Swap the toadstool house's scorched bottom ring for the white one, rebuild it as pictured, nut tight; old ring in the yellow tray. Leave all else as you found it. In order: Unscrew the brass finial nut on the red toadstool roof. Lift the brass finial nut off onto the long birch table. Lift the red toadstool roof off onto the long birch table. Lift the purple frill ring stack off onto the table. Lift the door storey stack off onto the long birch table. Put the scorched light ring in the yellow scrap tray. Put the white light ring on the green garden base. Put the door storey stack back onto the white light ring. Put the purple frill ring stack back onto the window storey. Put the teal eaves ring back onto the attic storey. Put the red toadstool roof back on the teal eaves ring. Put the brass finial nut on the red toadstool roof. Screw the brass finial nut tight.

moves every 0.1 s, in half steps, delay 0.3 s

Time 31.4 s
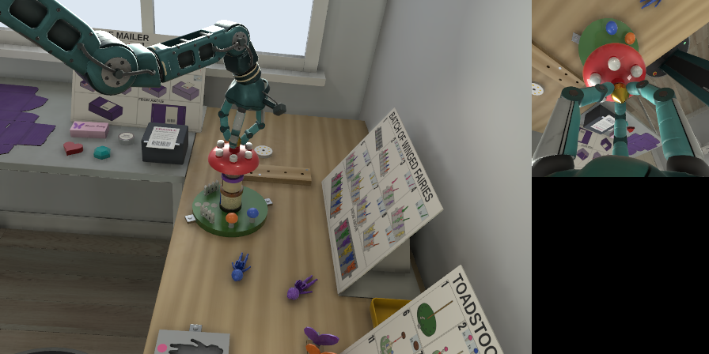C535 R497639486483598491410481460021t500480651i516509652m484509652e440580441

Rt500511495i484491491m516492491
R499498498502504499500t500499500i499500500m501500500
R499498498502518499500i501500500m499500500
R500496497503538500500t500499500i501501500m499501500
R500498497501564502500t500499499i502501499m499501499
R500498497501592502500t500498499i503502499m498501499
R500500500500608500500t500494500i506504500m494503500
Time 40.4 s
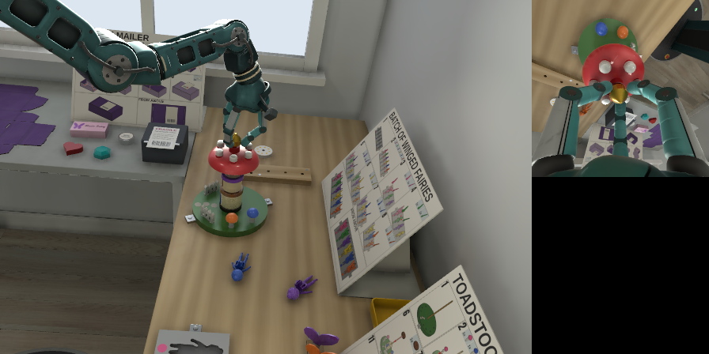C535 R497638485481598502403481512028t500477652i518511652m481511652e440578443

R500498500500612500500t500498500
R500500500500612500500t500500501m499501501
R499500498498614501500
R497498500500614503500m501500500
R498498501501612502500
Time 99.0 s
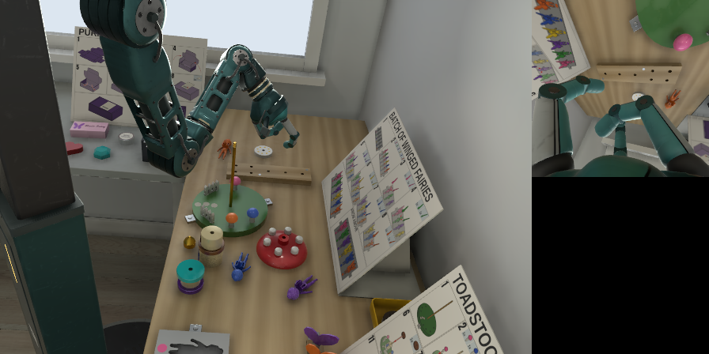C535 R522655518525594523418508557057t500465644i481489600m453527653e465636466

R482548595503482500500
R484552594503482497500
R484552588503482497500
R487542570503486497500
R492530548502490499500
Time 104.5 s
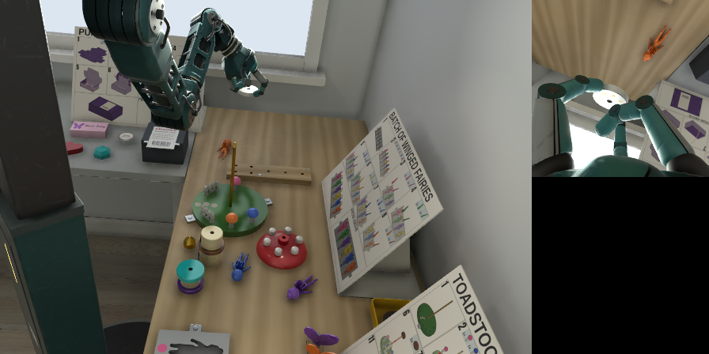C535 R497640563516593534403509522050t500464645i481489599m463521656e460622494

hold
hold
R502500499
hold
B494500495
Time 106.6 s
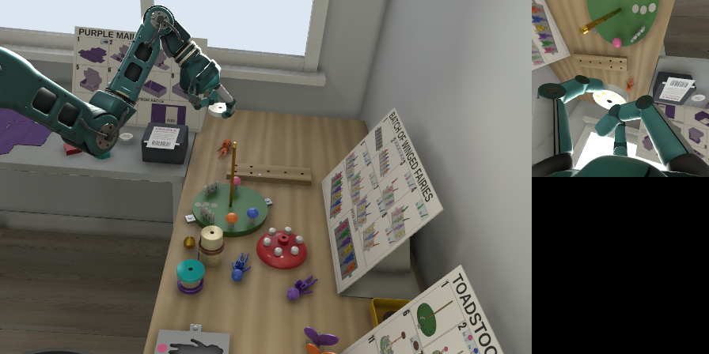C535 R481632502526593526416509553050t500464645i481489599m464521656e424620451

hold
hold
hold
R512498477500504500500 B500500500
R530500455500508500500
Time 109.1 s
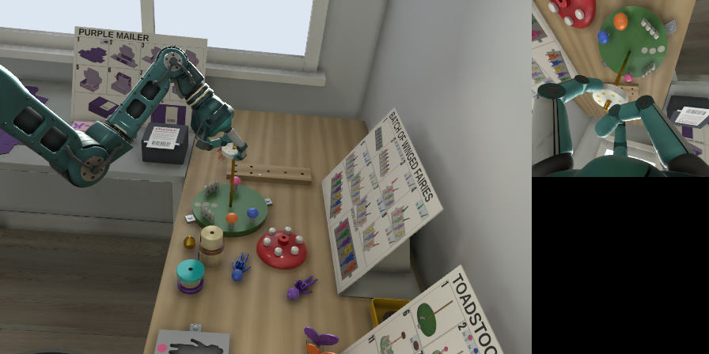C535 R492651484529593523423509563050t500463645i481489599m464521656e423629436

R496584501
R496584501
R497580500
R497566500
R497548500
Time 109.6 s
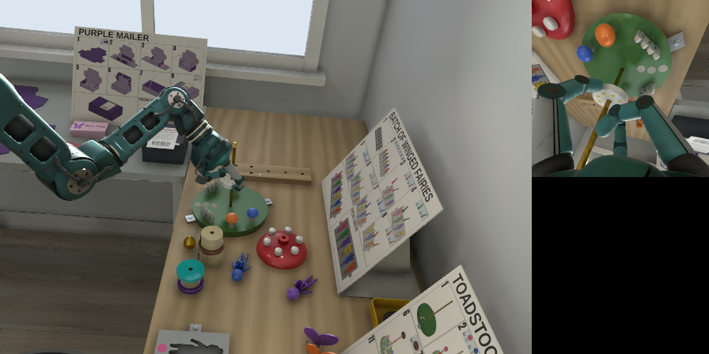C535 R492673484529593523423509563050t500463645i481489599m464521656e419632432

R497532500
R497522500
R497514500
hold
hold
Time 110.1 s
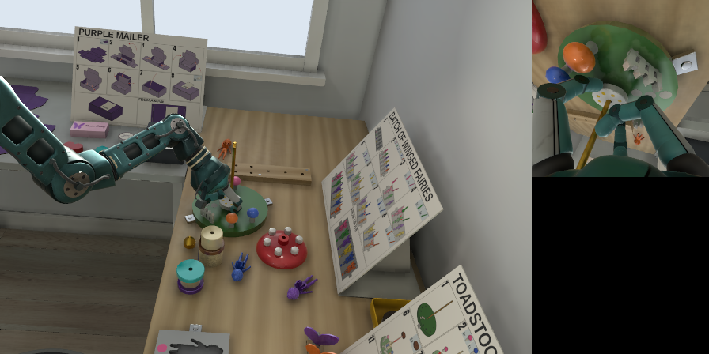C535 R492687484529593523423509563050t500463645i481489599m464521656e419633431

hold
Rt500501500m490506500
Rt500499500m484509499
Rt500500499m483510499
Rt500501500m494503500
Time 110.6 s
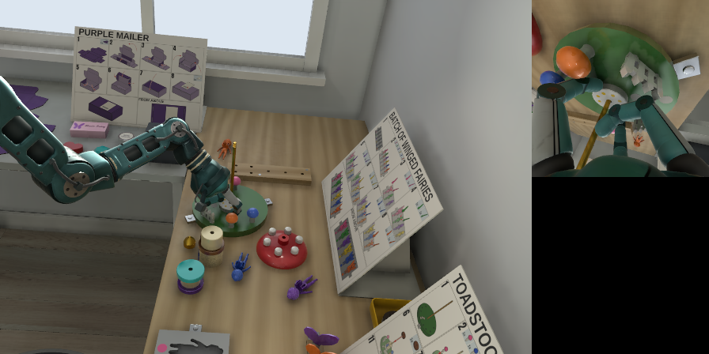C535 R492688483529593523423509563052t500463645i481489599m463522656e419633431

Rt500501500m504498500
Rm508495500
Rm506496500
hold
hold
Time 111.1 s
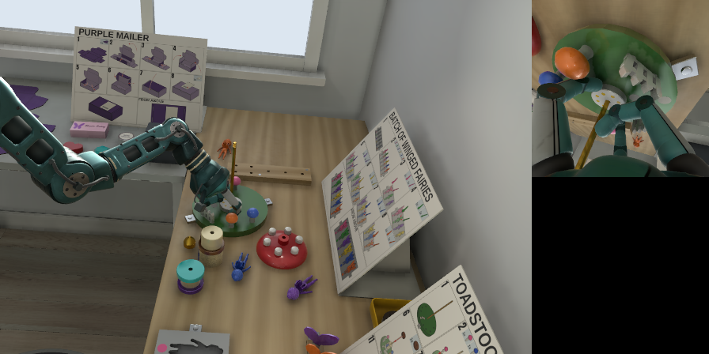C535 R491688483529593523422509563059t500462645i481489599m454527655e418633431

hold
hold
R500486500
R500472500
R499466498
R499462498
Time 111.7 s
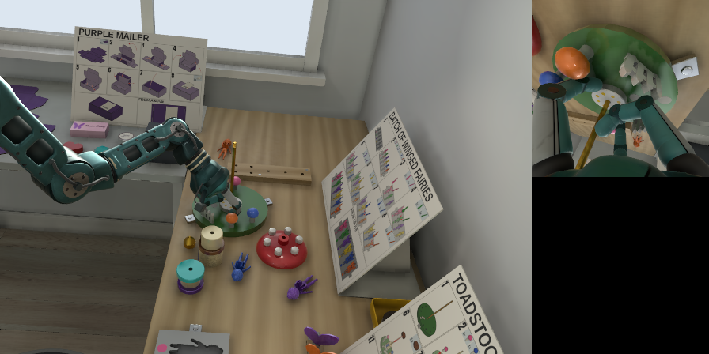C535 R491687483529593523422509563057t500462646i481489599m457525655e418633431

R496456495m499500499
R490450490m499501498
R473458476
R455468461m499501498
R453480458
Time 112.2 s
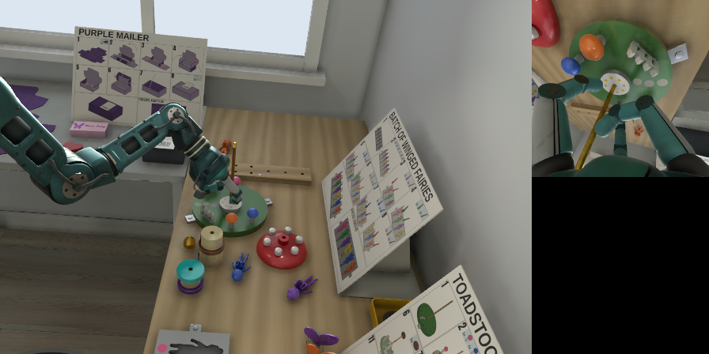C535 R490676482529593523422509563056t500463645i481489599m456525654e418633430

R462488466
R479496481
hold
hold
hold
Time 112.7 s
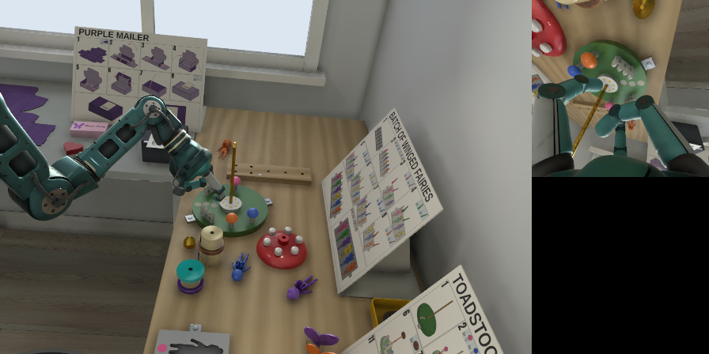C535 R481671474529593523422509563057t500463645i481489599m455526653e411637423

R502492477499504498500t500483506i510506522m502499500
R505486452496508498500t500471507i553530552m504498500
R507480427495512497500t500478505i558533548m504498500
R510476409492514496500t500488501m503498500
R511472400491516495500t500495500
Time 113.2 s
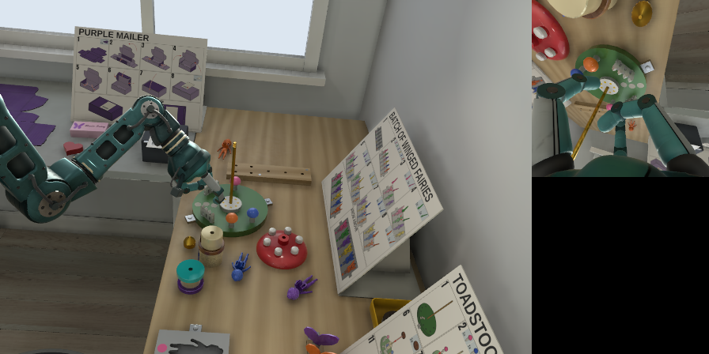C535 R481669469530593521424510565058t500446651i493496626m457525652e410638421

R512474405491516495500
R509480423493514495500t500501500
R505486447496510498500t500508500
R503492472497506500500t500513500
Rt500516500
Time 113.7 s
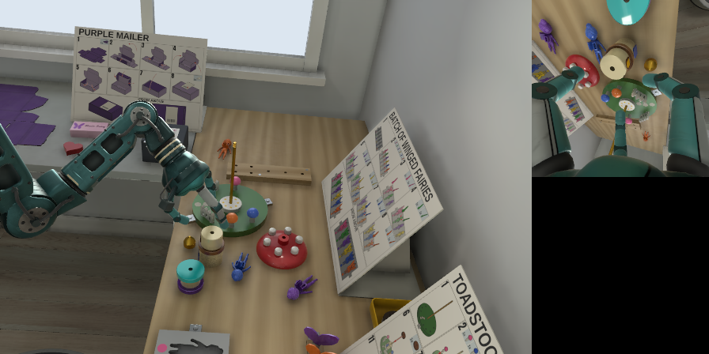C535 R484663445536593511434517573089t500434653i540523653m460523653e406640413

Rt500508500
Rt500506499i490494498m511494498
Rt500502500i500500499m501500500
Rt500506499i496497499m504497499
R503508500t500502500i505503501m495503501
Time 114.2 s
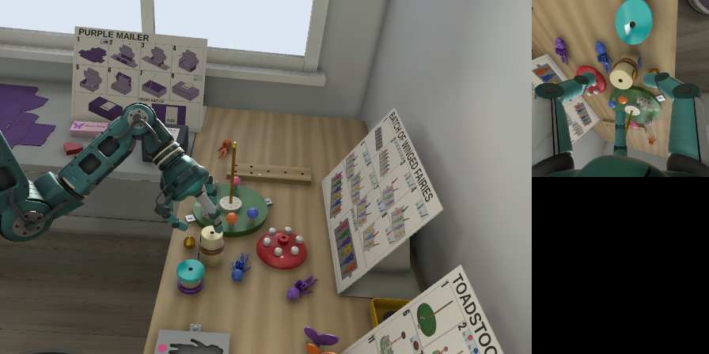C535 R484662441536593509436518575075t500451653i538522652m462522652e406640412

R508522501
R508542501
R504564502
R500576500
R500580500
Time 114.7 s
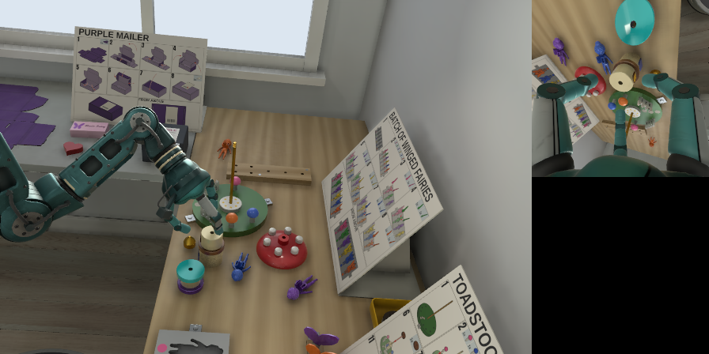C535 R485665441536593508436518575074t500454652i539523652m461523653e405640412

R500570500
R500552500
R500530500
R500512500
hold
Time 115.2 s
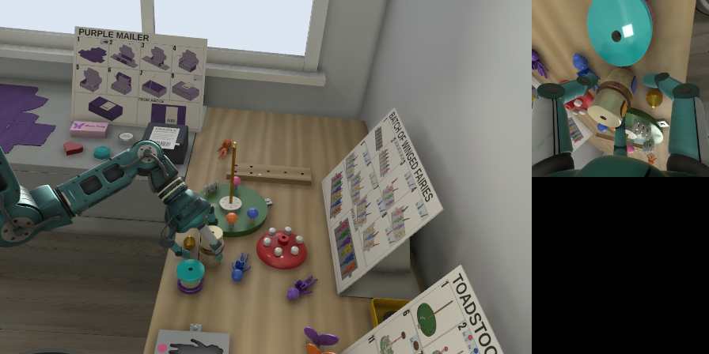C535 R485685441536593508436518575075t500454652i540523653m460523653e402641409

R500502500
hold
Rt500505500i496498500m505497500
hold
Rt500505500i496498500
Rt500505500i496498500m505497500
Rt500505500i496498500m505497500
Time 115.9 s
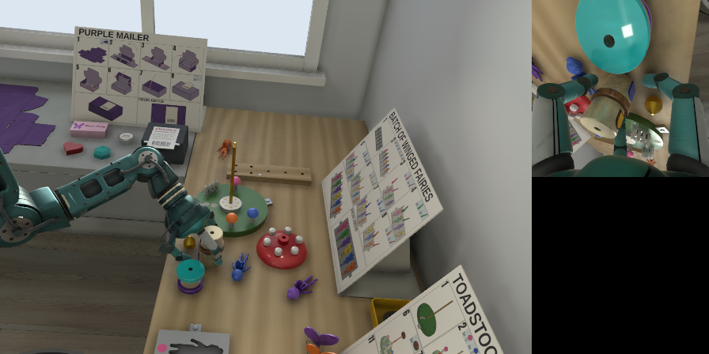C535 R485687441536593508436518575070t500457652i537522652m462522653e402641409

Rt500505500i496498500m505497500
Rt500499500i496498500m500500499
Rt500499500i496498500m500500499
Ri496498501
Ri496498500
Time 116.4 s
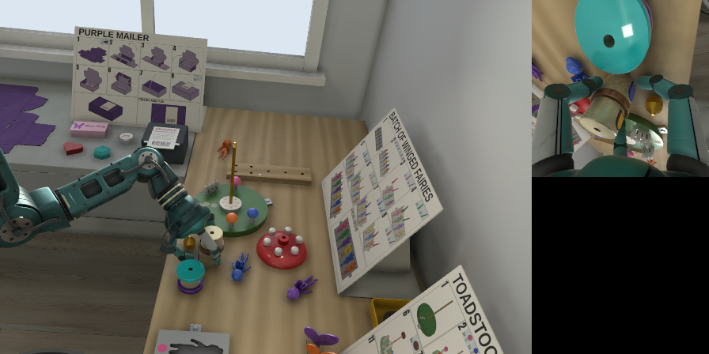C535 R485687441537593509436518575059t500462653i532518652m467519653e402641408

Ri496498500
Ri495497500
hold
Ri496497500
Ri495497500
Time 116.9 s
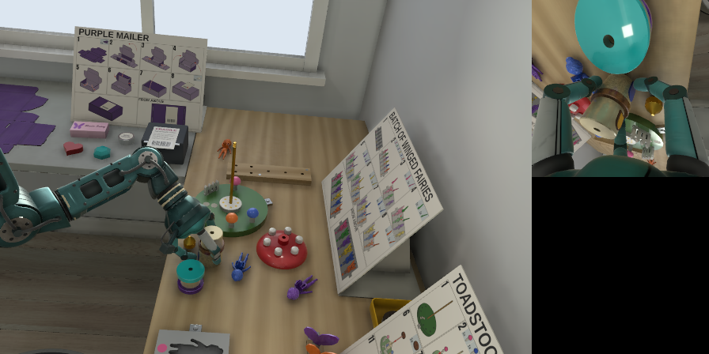C535 R485687441536593508436518575057t500461653i527515653m466520652e402641408

Ri498499500
Rt500510498i489494495m511493497
Rt500519494i479488488m523487492
Rt500526491i472484482m530482486
hold
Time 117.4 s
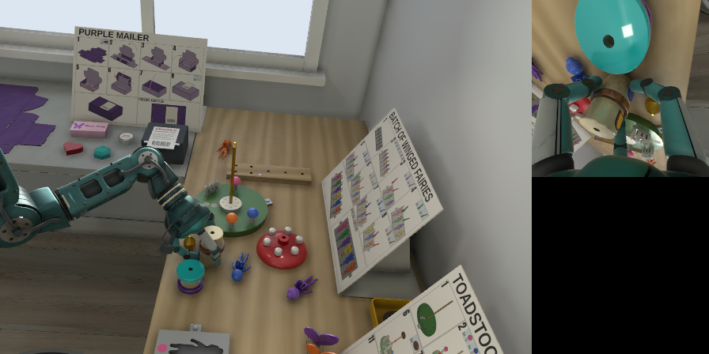C535 R485687441536593508436518575052t500461653i522513653m466520652e402641408

Rt500524491i475486484
hold
hold
hold
R500488500
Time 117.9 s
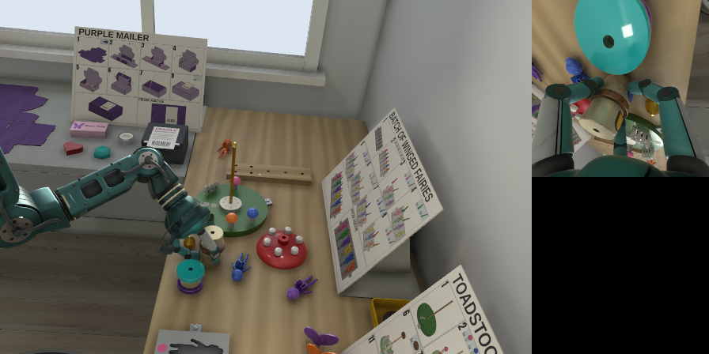C535 R485687441536593508436518575047t500464652i519511651m468518652e402641408

R500474500
R500458500
R500440503
R502416512
R506400526
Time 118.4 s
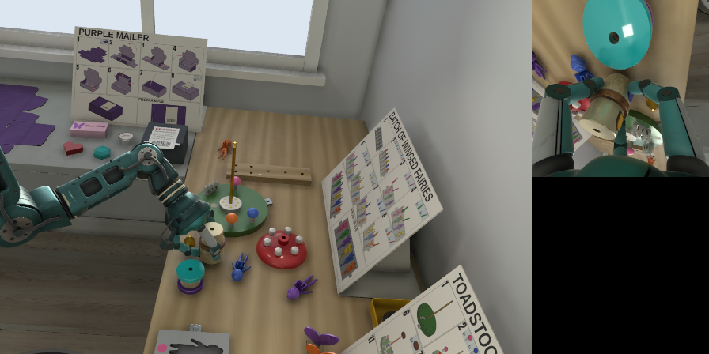C535 R485682441536593508436518575047t500464652i519511651m468519652e402641409

R508398545498498501500
R510402559i476487485m529482486
R512404565498498504500
R513406567
R513406567500498503500
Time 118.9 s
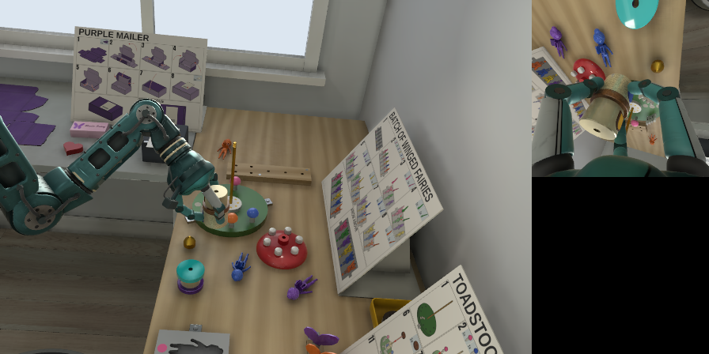C535 R487657450536593508435518574047t500464652i518511651m468519652e412638419

R513408567500496503500
R514414574500496503500
R515428581500498503500
R514452584500498503500i476487486m529482486
R515478578i476487486m529482486
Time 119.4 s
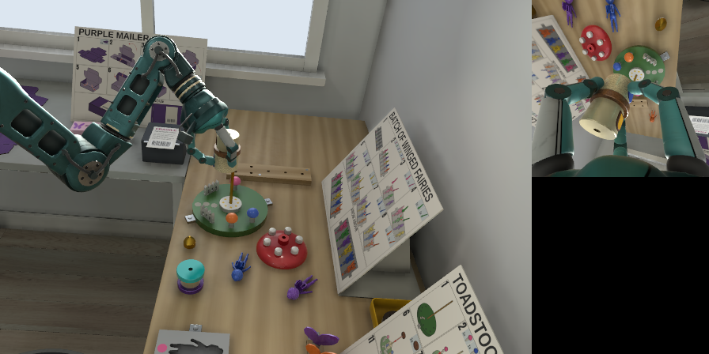C535 R491633469533594508433517572047t500464652i518511651m468519652e427626440

R509508552i476487486m529482486
R503528523i476487486m529481486
R501534504i477487486m529481486
R499528498m529481486
R499522498m529481485
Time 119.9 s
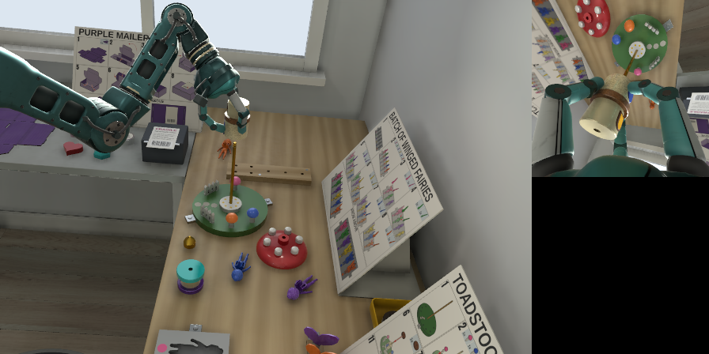C535 R494629485531595508432517571047t500464652i518511651m468519652e431616451

R500518500m529481485
Ri477487486m529481485
R500502500i477487486m529481486
Ri477487486m529481486
Ri477488486m529481485
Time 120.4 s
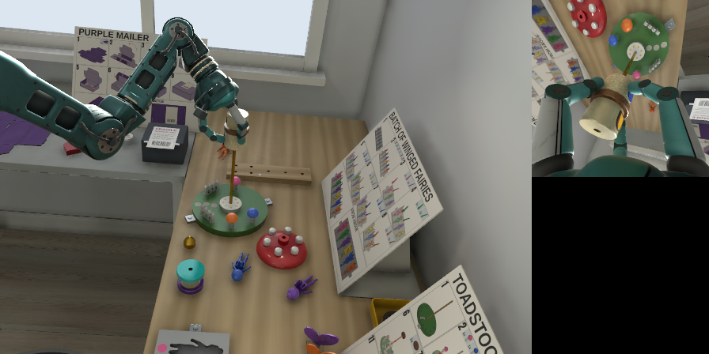C535 R494636485532594508432516571047t500464652i519511651m468518652e430619449

R500500500i477488487m529481486
R500514500i477488487m529481486
R500530500i477488487m529481486
R500540500i477488487m529481486
R500542500i477488487m529481486
R500540500i477488487m529481486
R500542500i476488487m528481486
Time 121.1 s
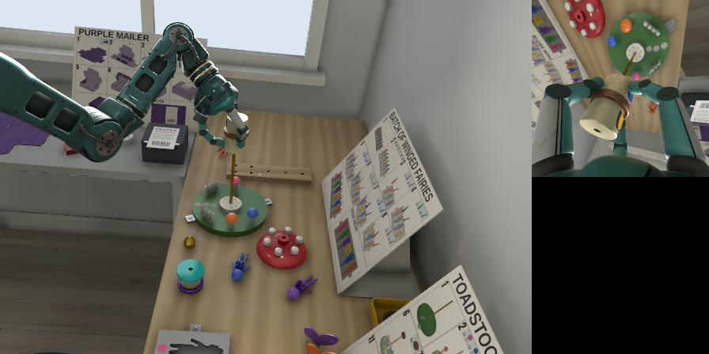C535 R494640485532594508432516572047t500464652i519511651m468518652e428621447

R500550500i477488487m529481486
R500558500i477488487m528481486
R500564500i477488487m528480486
R500568500i477488487m528480486
R500570500i477488487m528480486
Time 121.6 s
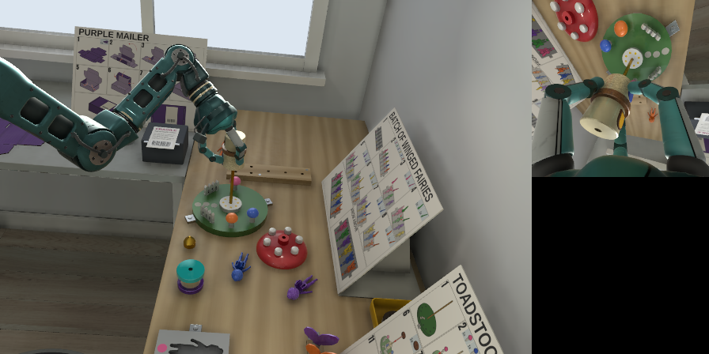C535 R494653485532594508432516572047t500464652i519511651m468518652e425624443

R500568500i477488487m528480486
R500562500i477488487m528480486
R500560500i477488487m528480485
R504544502500500503500i477488487m528480485
R503528500i477488487m528480485
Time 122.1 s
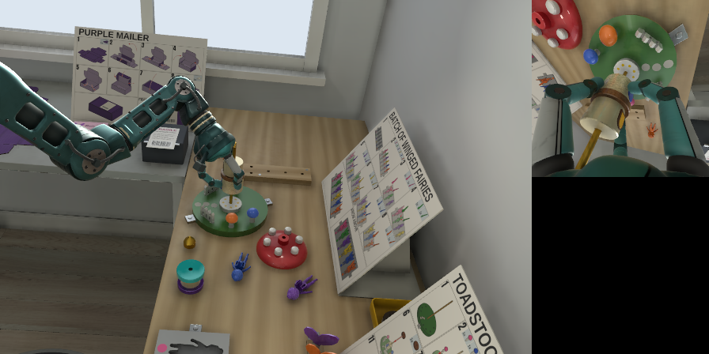C535 R493671485533594509432517572047t500464652i519511651m468518652e423627440

R503514500i477488487m528480485
Ri477488487m528480485
Ri477488487m528480485
Ri477489487m528480485
R501500502500500500500i477489487m528480485
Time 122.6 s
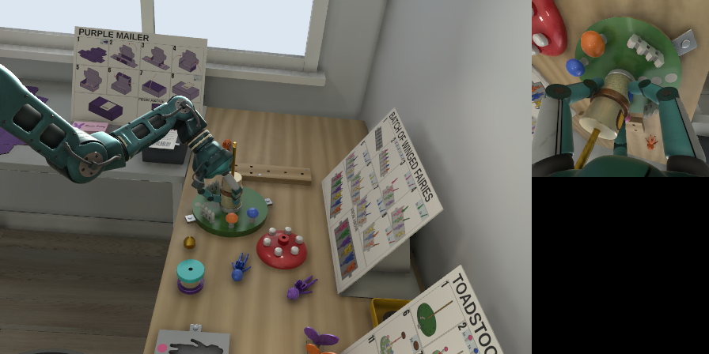C535 R494679485533594509432517572046t500464652i518511651m468518652e423627440

Ri477489487m528480485
Ri477489488m528480485
Ri478489488m528480485
Rt500521493i481490490m525482488
R503500500500500503500t500509498i492496497m511492497
R503500500499502506500t500499500i501500500m500500501
R503500500498500504500t500499500m499500500
R503502500497498503500t500499500i501501500m499501500
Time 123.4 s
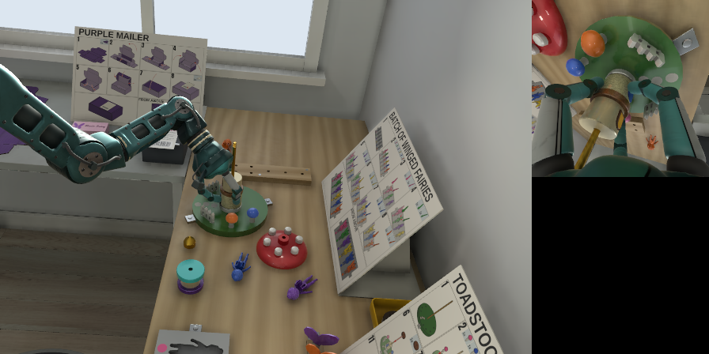C535 R494679485533594509432517572047t500463652i519511651m468518652e423627440

Rt500499500i502501500
R503500500500502503500t500496500i504503500m497502500
R503484500t500489500i515509500m491505500
R503462500498500504500t500491500i518510501m491505500
R503438500t500496500m495503500
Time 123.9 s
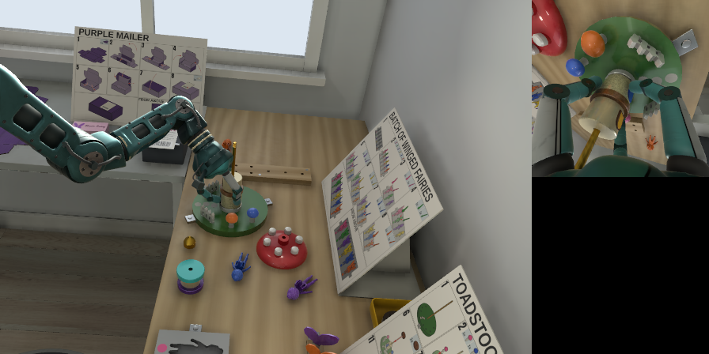C535 R494679485533594509433517572054t500460652i522513652m465520652e423627440

R503420500t500502500m501500500
R496422495t500502500
R484434487
R462458469
R443480456
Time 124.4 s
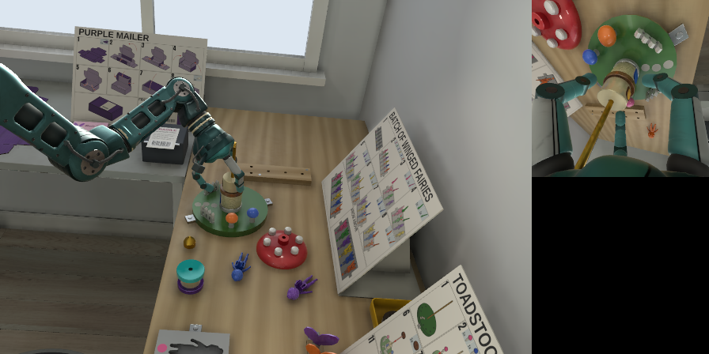C535 R493664485532594509432516572076t500453652i539523653m459524652e424626441

R449496451498498501500
R469504453498494504500
R488516438495488509500
R496526416493484514500
R497532399491480515500
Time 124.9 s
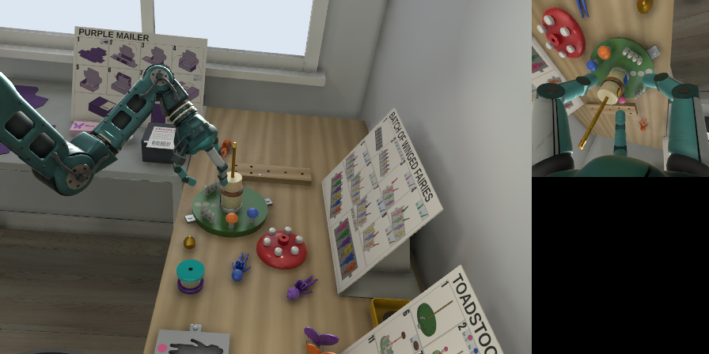C535 R483658476531595509431516571076t500453652i539523653m459523653e418632435

R496532392491478518500
R496532392491476518500
R496534394490478516500
R496534394490478516500
R496534397490478516500
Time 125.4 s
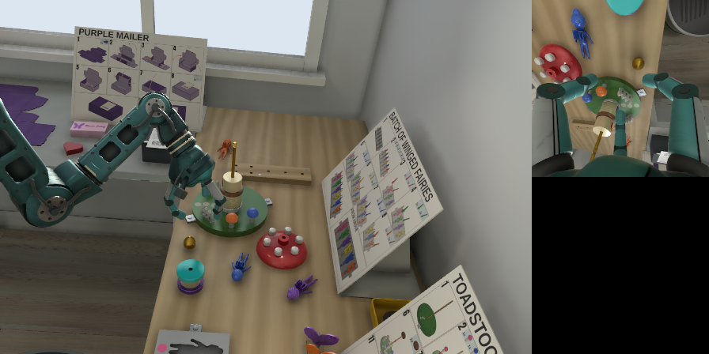C535 R481667448515599507417509555076t500453652i539523653m459523653e411639416

R497528414492482512500
R498520437495488509500
R499510464497492505500
hold
hold
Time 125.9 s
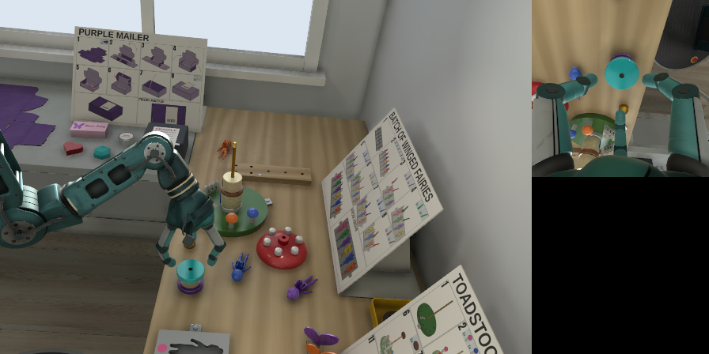C535 R479674425501600501408501540076t500453652i539523653m459523653e406640408

hold
R501512502t500502500i498499500m501499500
R503528500t500503500i496498499m503498500
R503548500t500511498i486492496m514492497
R502562499t500502500i497499500m502499500
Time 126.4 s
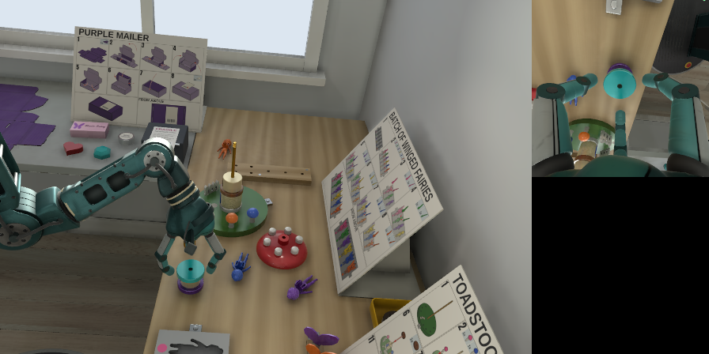C535 R479676423500600500407500537076t500454652i539523653m460523653e405641407

R500558500i504502501
R500544500
R500524500
hold
hold
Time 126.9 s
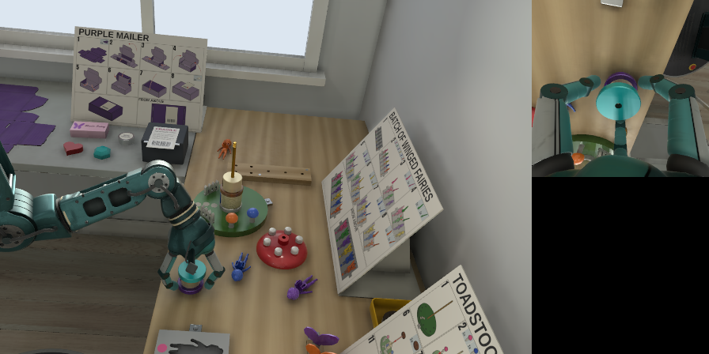C535 R480690422500600500407500537068t500457652i536521652m463521652e402641406

Rt500503500i498499500m502499500
Rt500505500i496498500m504498500
Rt500505500
Rt500505500i496498500m504497500
Rt500505500i496498500m504497500
Rt500505500i496498500m504497500
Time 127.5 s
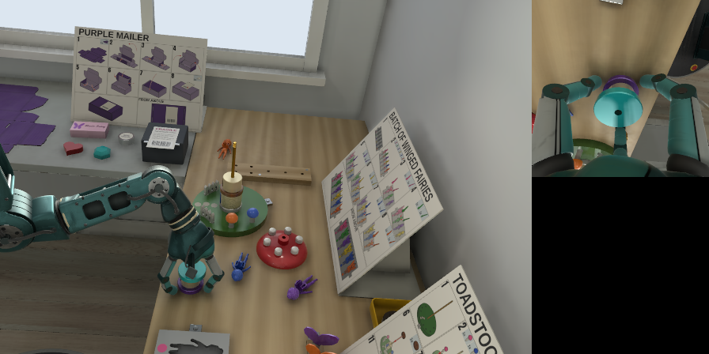C535 R480691422500600500407500538063t500462652i535520652m465520652e402641406

Rt500505500i496498500m504497500
Rt500499500i496498500m504497500
Rt500503499i496498499m504498499
R500502500t500510497i489493496m512493496
Rt500517495i482489493m519489493
Rt500517494i480488492m521488491
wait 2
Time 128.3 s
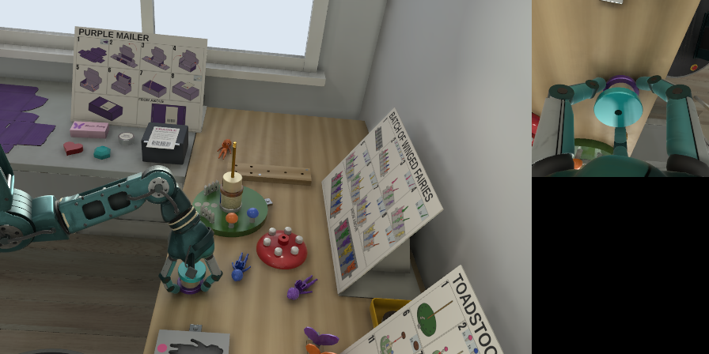C535 R480691423500600500407500538051t500468652i530517652m470517652e402641406

R500490500
R500476500
R501458502
R501440502
R503422513
R507412528
R514414548
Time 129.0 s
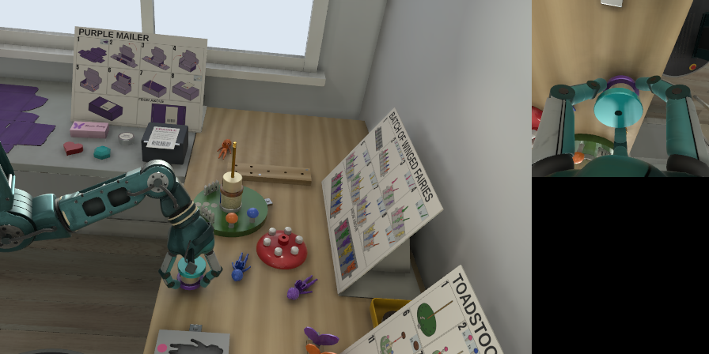C535 R480686423500600500407500538050t500468652i530517652m471517652e403641406

R519420564
R521426573
R520428574
R518428573
R520428572
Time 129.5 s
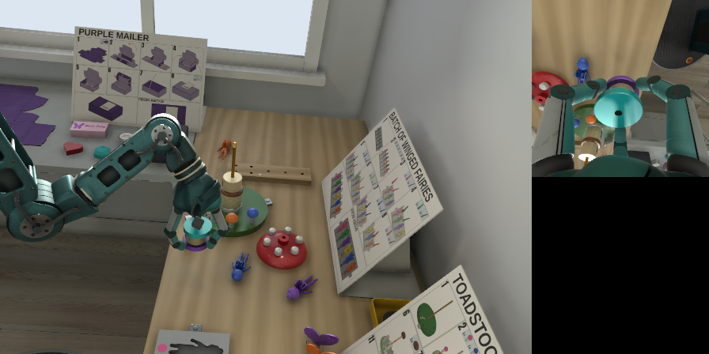C535 R483662434500600500407500537050t500468652i530517652m471517652e417637415

R520428572
R520428574
R521434579
R523442585
R524456589
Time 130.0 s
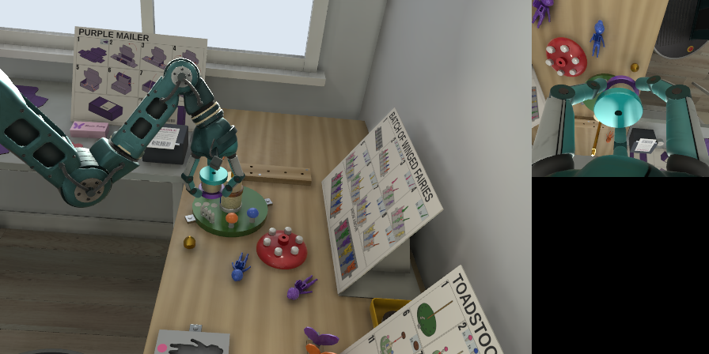C535 R488645452500600500407500538050t500468652i530517652m471517652e430629428

R524468592
R523480585
R520492572
R512514547
R505530522
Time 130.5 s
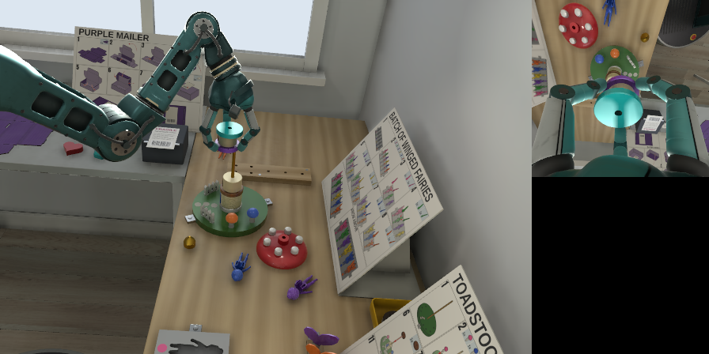C535 R495631477500600499407500538050t500468652i530517652m471517652e441611449

R502534506
R503528500
R502522499
R499518498
R499510498
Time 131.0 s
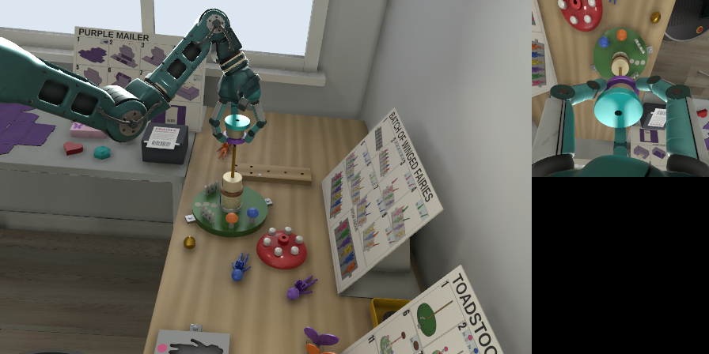C535 R497636486500600500407500538050t500468652i530517652m471517652e440610451

hold
hold
R500514500
R500530500
R500542500
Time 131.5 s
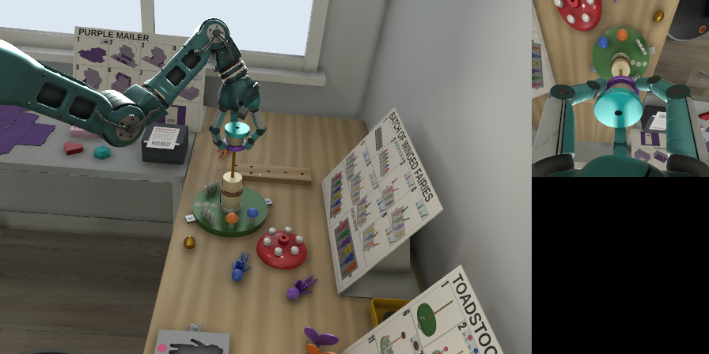C535 R497639486500600500407500538050t500468652i530517652m471517652e440611450

R500546500
R500554500
R500560500
R499556498
R500546500
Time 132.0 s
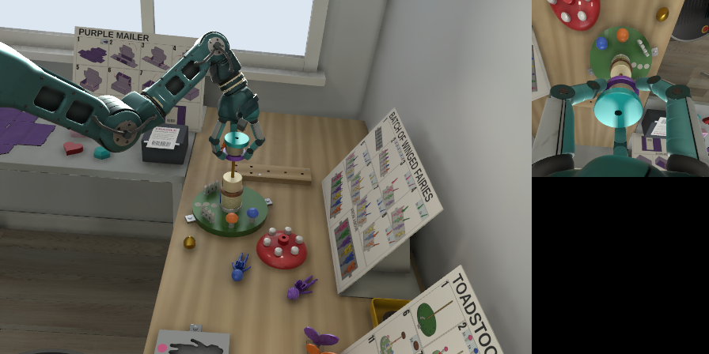C535 R497648486500600500407500537050t500468652i530517652m471517652e438614448

R500534500
R500522500
R500510500
hold
R499500498
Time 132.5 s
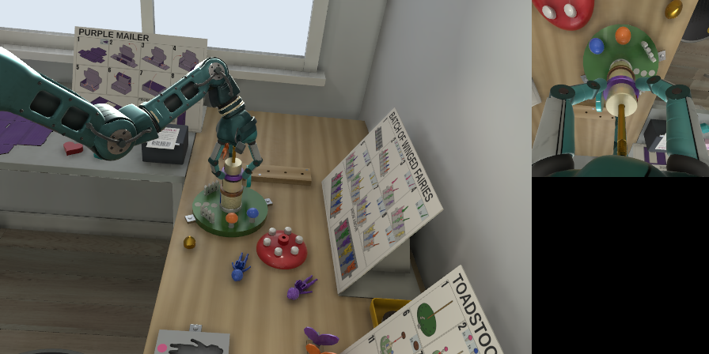C535 R497662486500600500407500538050t500468652i530517652m471517652e436617446

hold
hold
R500500500
hold
Rt500513496i484491495m516490494
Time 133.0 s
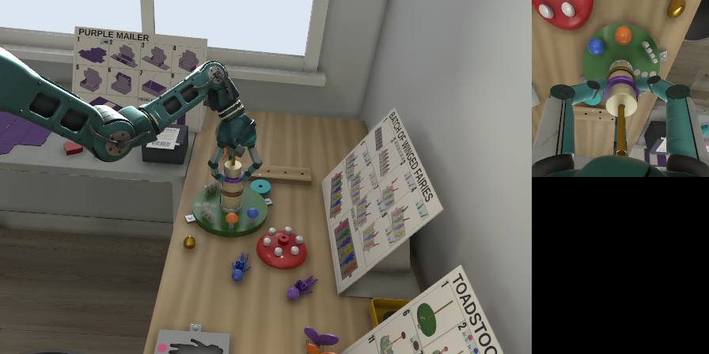C535 R497662486500600500407500538050t500468652i530517652m471517652e436617446

R500500500500502500500t500505498i494496498m506496498
Rt500499500i501500500m499500500
R500500500500500500500t500499500
R500498500500498500500t500499500i501501500m499501500
R500484500t500498500i502501500m498501500
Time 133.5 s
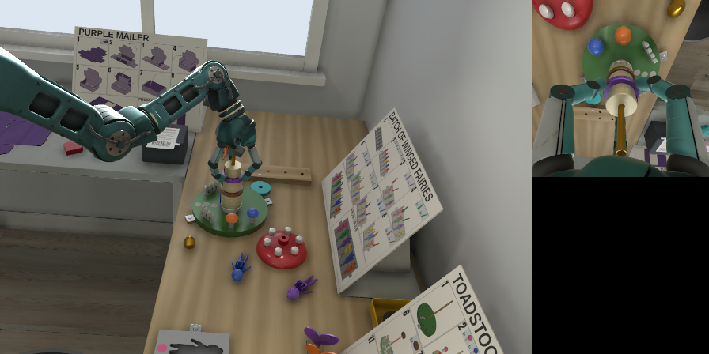C535 R497662486500600500408500538052t500467652i530517652m470517652e436617446

R500462500t500494500i504502500m496502500
R500434500t500491500i506503500m494503500
R500414500i504502500
R500406500
R502408499
